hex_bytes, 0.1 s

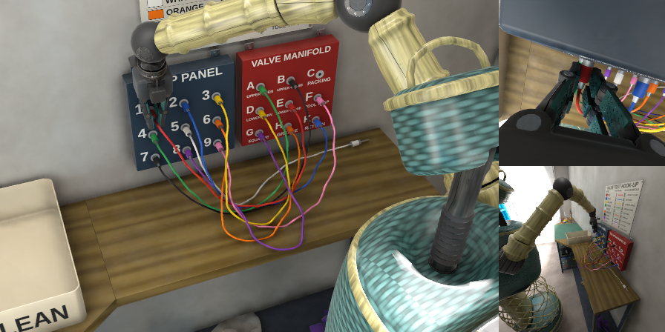R -217 928 1294, -8 98 20, 93 0 37, 14. Base. Camera 2007, 1 64 77, 100 -1 0

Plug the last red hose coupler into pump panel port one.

7FA7F97FF800800800839800800800
